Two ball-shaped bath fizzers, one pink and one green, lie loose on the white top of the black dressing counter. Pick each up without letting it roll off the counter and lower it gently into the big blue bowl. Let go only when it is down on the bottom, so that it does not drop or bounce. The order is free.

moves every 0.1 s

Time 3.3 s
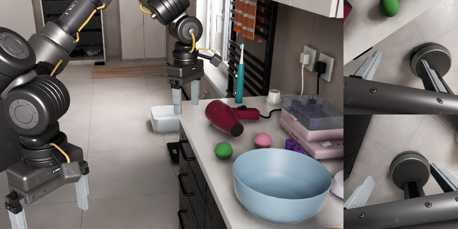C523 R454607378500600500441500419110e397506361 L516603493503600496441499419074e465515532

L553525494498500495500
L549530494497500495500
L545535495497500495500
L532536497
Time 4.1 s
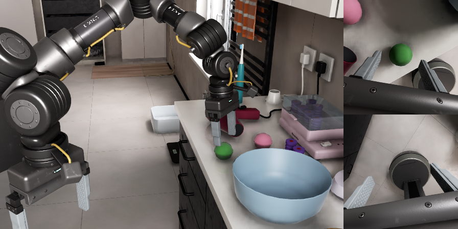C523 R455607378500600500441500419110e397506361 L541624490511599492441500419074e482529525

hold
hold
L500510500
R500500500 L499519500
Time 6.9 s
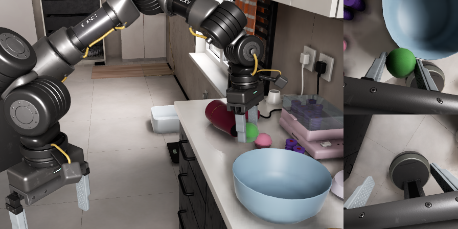C523 R455607378500600500441500419110e397506361 L552608460511599492441500419052e488523500

L519500446e515514450
L517499452e515520456
L513498462500500499500e518531468
L507500479e514526483
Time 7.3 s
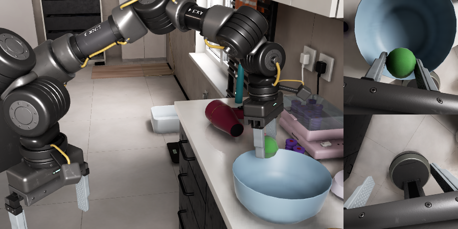C523 R455607378500600500441500419110e397506361 L558608441511599492441500419052e495532482

L502501494500500500500e507513494
hold
hold
hold
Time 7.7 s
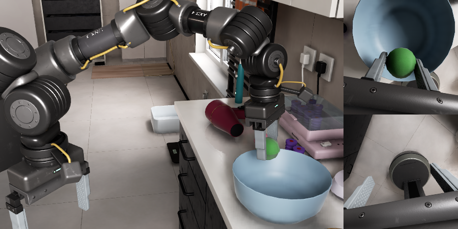C523 R455607378500600500441500419110e397506361 L558608441511599492441500419052e497535481

hold
L500511500
L500523500
L499537501
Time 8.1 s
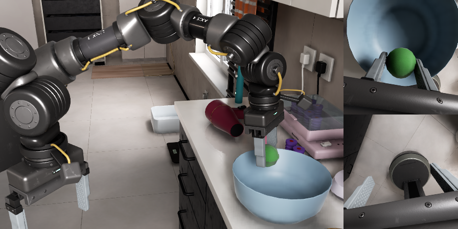C523 R455607378500600500441500419110e397506361 L558614441511599492441500419052e498537481

L500544501
L500545500
L500539500
L499527500
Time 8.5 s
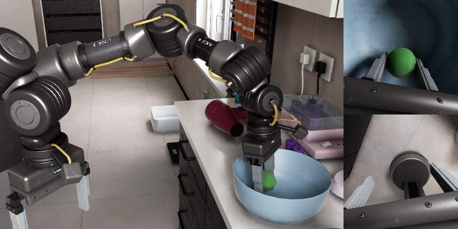C523 R455607378500600500441500419110e397506361 L558632441511599492441500419052e502546484

L499517500
L499510500
L500508500
L500505500
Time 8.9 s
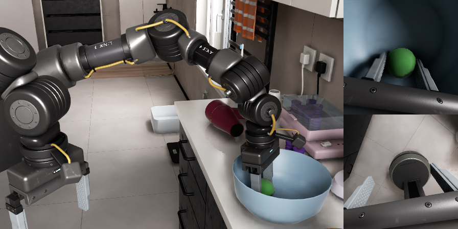C523 R455607378500600500441500419110e397506361 L558636441512599492441500419052e503549484

hold
hold
hold
L500502500500500500516
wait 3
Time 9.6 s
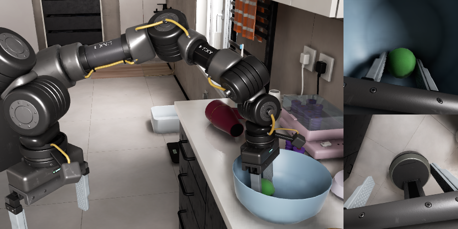C523 R454607378500600500441500419110e397506361 L558636441512599492441500419052e503549484

hold
hold
hold
hold
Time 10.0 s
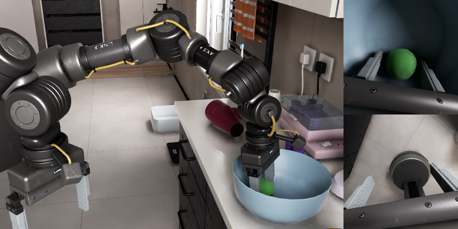C523 R455607378500600500441500419110e397506361 L558636441512599492441500419068e503550484

hold
hold
hold
L500486500
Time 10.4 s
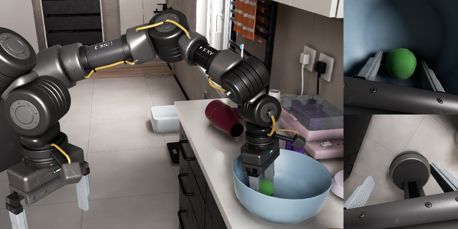C523 R455607378500600500441500419110e397506361 L558636441512599492441500419068e503549484

L499471500
L500455502
L500449506500500500506
L504451518
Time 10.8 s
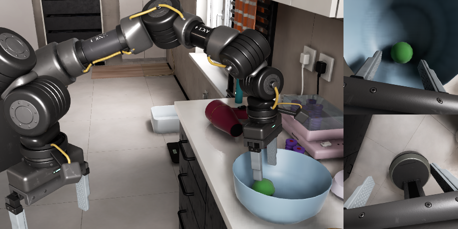C523 R455607378500600500441500419110e397506361 L558618443512599491441500419074e500541485

L507460532499500499500
L511476546498500497500
L512490553498500497500
L513497556498500497500
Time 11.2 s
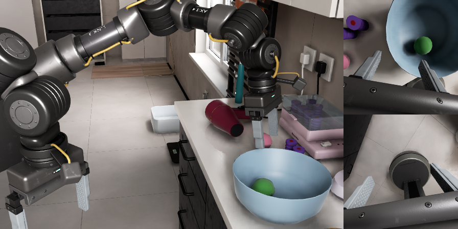C523 R455607378500600500441500419110e397506361 L563609462515598489441500419074e496535496

L513499555498500497500
L513500556498500496500
L512500556498500496500
L512501556498500496500
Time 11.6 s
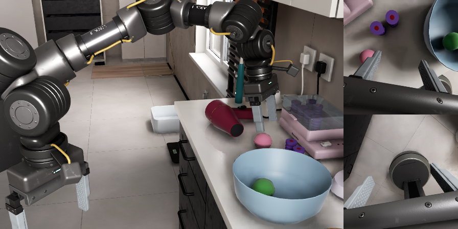C523 R455607378500600500441500419110e397506361 L568609484520597485441500419074e494538511

L513504555498499497500
L512515549498499497500
L510527541498500497500
L506535527498500497500
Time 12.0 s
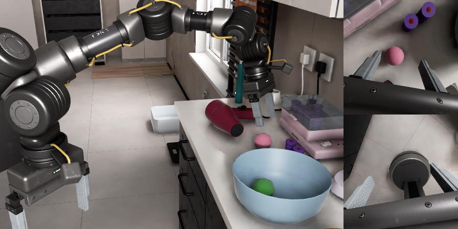C523 R455607378500600500441500419110e397506361 L572617503524596483441500419074e492543521

L503533513498500497500
L501521503
hold
hold
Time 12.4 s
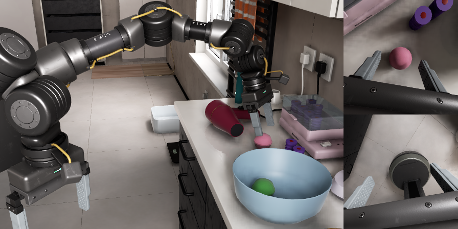C523 R455607378500600500441500419110e397506361 L573624505526595481441500419074e492549526

hold
hold
L500509500
L500519499
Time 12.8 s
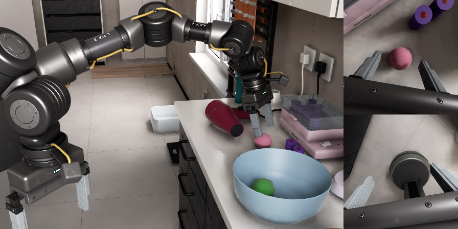C523 R455607378500600500441500419110e397506361 L573626505526595481441500419074e492549526

L499524499
L500523499
L500519500
L499516500
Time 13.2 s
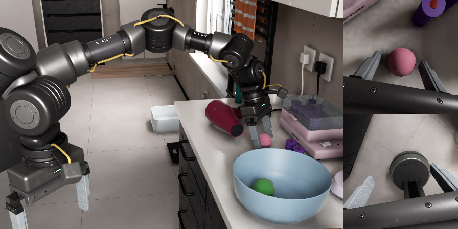C523 R455607378500600500441500419110e397506361 L573635505526595481441500419074e493554526

L499509500
hold
hold
L500499500500500500476
hold
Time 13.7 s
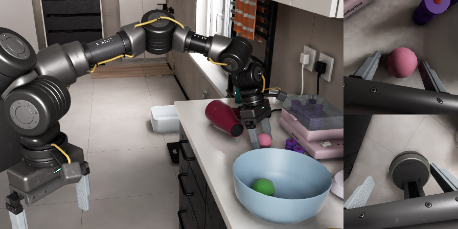C523 R455607378500600500441500419110e397506361 L573637505526595481441500419074e493555527

hold
hold
hold
hold
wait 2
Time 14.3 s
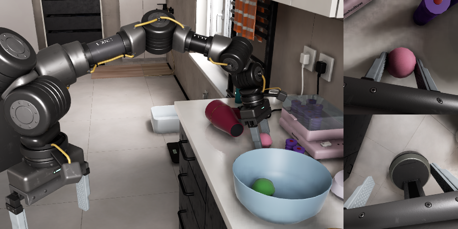C523 R455607378500600500441500419110e397506361 L573637505526595481441500419052e493555527

L500486499
L500471499e498489498
L500455498
L499449496
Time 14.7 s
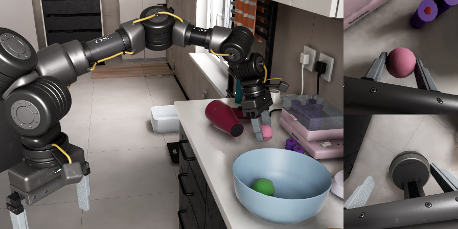C523 R455607378500600500441500419110e397506361 L573627505526595481441500419052e492551526

L499448486
L499455474
L500469460
L500483449
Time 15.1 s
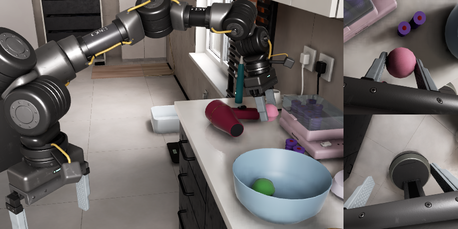C523 R455607378500600500441500419110e397506361 L573609495526595481441500419052e492541519

L500495445
L500498444
L500500443
L500499442
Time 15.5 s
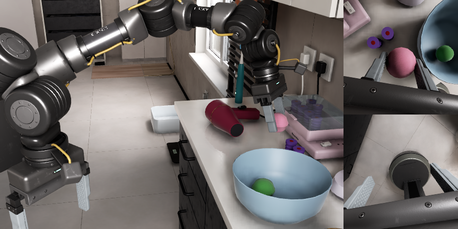C523 R455607378500600500441500419110e397506361 L573608473526595481441500419052e495539507

L500499443
L500499444
L499500443
L499500446
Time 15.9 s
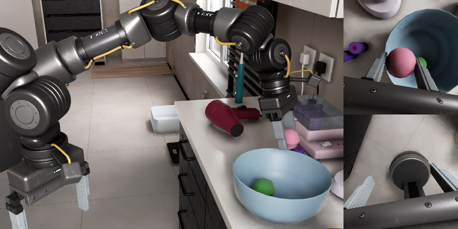C523 R455607378500600500441500419110e397506361 L573608449526595481441500419052e498538491

L500499455
L501498466e504511470
L500499479e506516480
L499501491e504511492
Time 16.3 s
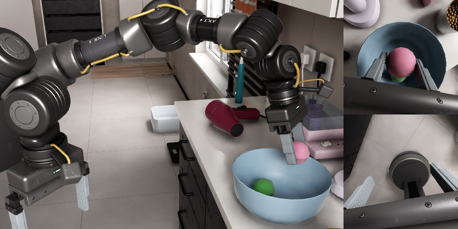C523 R455607378500600500441500419110e397506361 L573608434526595481441500419052e500542478

Le502505498
L499499501
hold
L500500500
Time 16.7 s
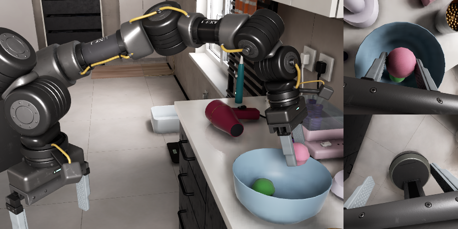C523 R455607378500600500441500419110e397506361 L573608434526595481441500419052e500543477

L500510500
L500523500
L500537500
L501544500e505515508
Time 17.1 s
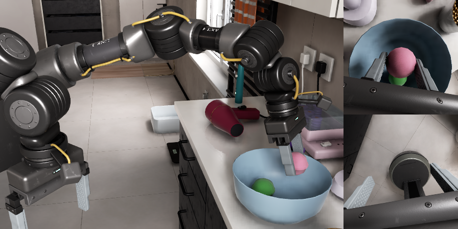C523 R455607378500600500441500419110e397506361 L573616434526595481441500419052e502547479

L500545500e503509505
L499539500e501503501
L498527500e501501499
L499517500e500500498
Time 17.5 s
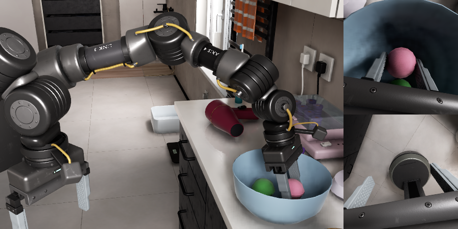C523 R455607378500600500441500419110e397506361 L573632434526595482441500419052e503550480

L499511500e500500498
L499509501e500500498
L500504500
hold
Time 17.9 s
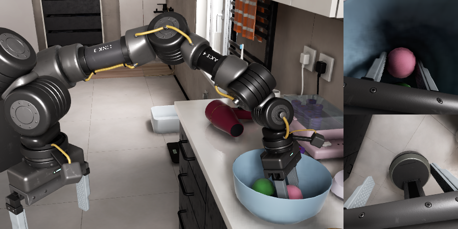C523 R455607378500600500441500419110e397506361 L573636434526595481441500419052e503550479

L500501500
hold
hold
L500501500500500500516
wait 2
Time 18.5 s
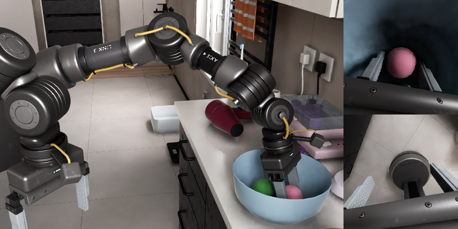C523 R455607378500600500441500419110e397506361 L573636434526595481441500419067e503550479

hold
hold
hold
L500493500
L500482500
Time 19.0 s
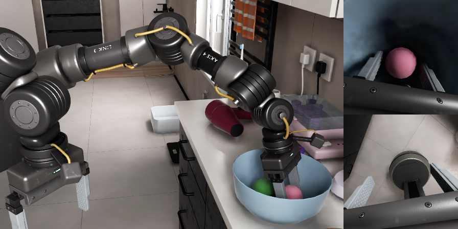C523 R455607378500600500441500419110e397506361 L573636434526595481441500419068e503550479

L500468500
L499456500
L497449500500500500540e492477500
L493448501500500500540e492478503
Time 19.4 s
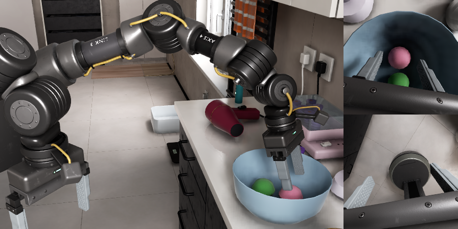C523 R455607378500600500441500419110e397506361 L573620434526595481441500419070e500542479

L487450503500500500539e490475508
L480454507e487472515
L475461508
L475470508
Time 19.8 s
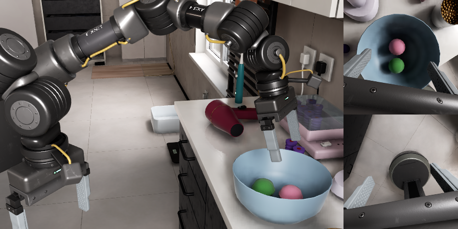C523 R455607378500600500441500419110e397506361 L566601436526595481441500419109e495531486

L481481505
hold
hold
hold
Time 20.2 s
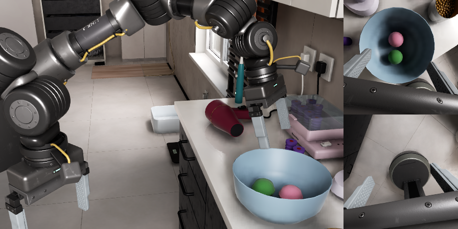C523 R455607378500600500441500419110e397506361 L561596437526595481441500419109e493527489

L500500500
hold
hold
hold
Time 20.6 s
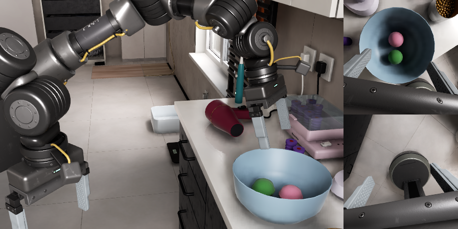C523 R455607378500600500441500419110e397506361 L561596438526595481441500419109e493527489

hold
hold
hold
hold
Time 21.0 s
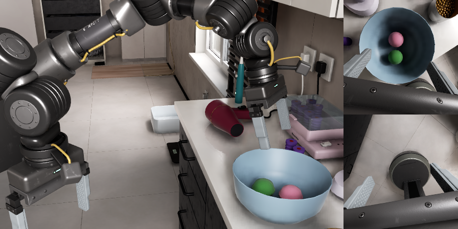C523 R455607378500600500441500419110e397506361 L561596438526595481441500419109e493527489

hold
hold
hold
hold
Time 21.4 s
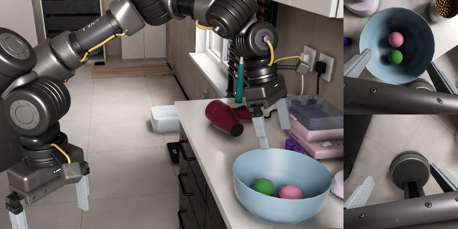C523 R455607378500600500441500419110e397506361 L561596438526595481441500419109e493527489

done
